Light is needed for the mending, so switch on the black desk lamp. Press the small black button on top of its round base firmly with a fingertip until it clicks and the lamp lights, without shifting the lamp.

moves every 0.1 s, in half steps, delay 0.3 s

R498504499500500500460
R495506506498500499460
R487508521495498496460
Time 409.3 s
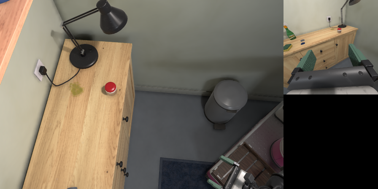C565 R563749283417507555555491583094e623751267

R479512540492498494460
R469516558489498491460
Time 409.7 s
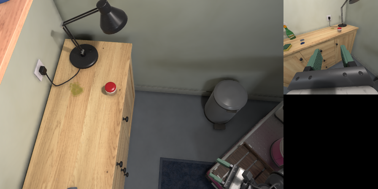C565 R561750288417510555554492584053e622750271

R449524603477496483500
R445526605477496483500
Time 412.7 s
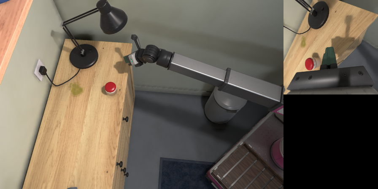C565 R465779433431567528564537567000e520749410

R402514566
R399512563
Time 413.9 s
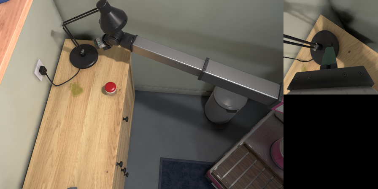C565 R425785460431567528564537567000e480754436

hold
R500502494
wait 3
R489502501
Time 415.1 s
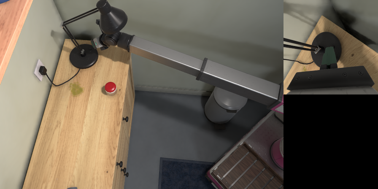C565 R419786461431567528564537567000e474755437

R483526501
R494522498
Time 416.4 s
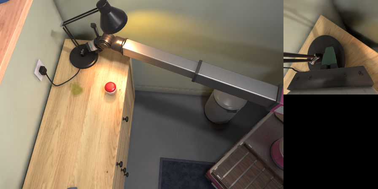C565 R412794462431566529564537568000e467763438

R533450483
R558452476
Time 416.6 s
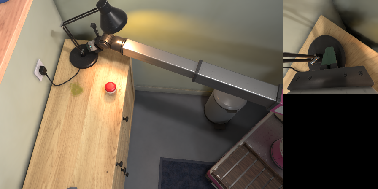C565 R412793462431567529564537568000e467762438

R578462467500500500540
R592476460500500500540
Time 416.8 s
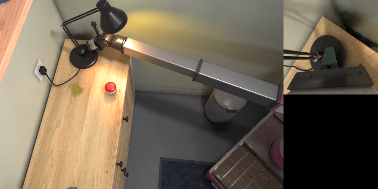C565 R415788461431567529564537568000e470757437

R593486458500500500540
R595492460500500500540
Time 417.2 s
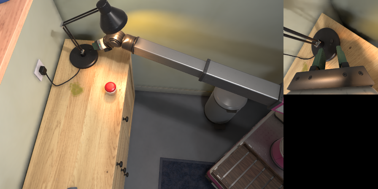C565 R432782454431567529564537568043e487752430

R556500474
R530500486
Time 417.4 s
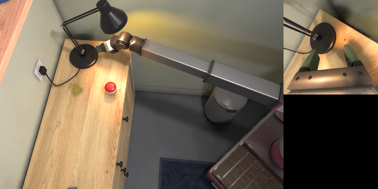C565 R441782450431567528564537568083e496751426

hold
hold
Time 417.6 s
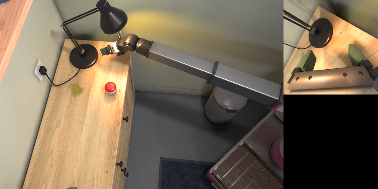C565 R447781448431567528564537568094e502751424

hold
R500502497
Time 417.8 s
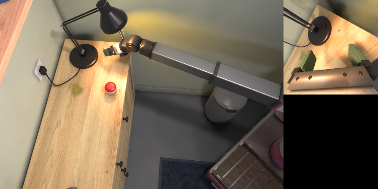C565 R449781447431567528564537568094e504751423

hold
hold
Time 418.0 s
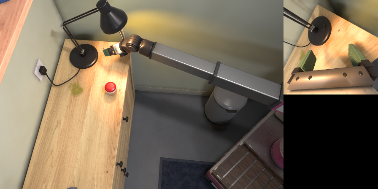C565 R449781447431567528564537568094e504751423

hold
hold
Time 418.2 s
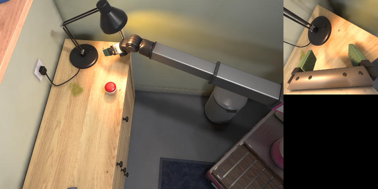C565 R449781447431567528564537568094e504751423

hold
hold
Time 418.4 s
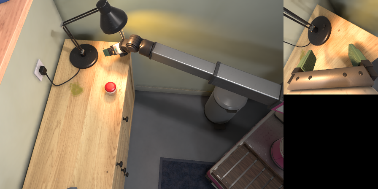C565 R449781447431567528564537568094e504751423

hold
hold
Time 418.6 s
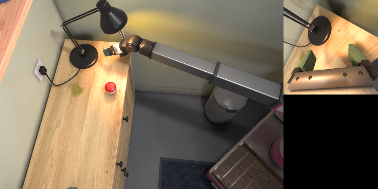C565 R449781447431567528564537568094e504751423

done
